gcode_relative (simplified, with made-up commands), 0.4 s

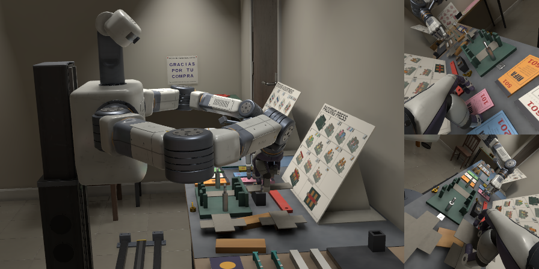R 449 -180 898, 0 0 -100, -1 100 0, 27, tips 16 18 107, 16 77 108, 6 43 66, -10 41 59, -22 40 54. L 479 193 837, 0 0 -100, 5 100 0, 58, tips 15 -10 124, 24 -83 125, 6 -84 125, -10 -40 66, -21 -39 59. Base. Camera 213 -1449 1328, 6 98 -21, 100 -7 -3

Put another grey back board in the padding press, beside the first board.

T1 G91 G1 X-58.6 Y69.0 Z7.8 A0.0 B0.0 C0.0 S12.8
T1 M100 (middle) 0.0 1.0 -1.5
T1 M100 (ring) -0.9 0.7 -0.3
T1 M100 (little) -0.3 0.8 -1.9
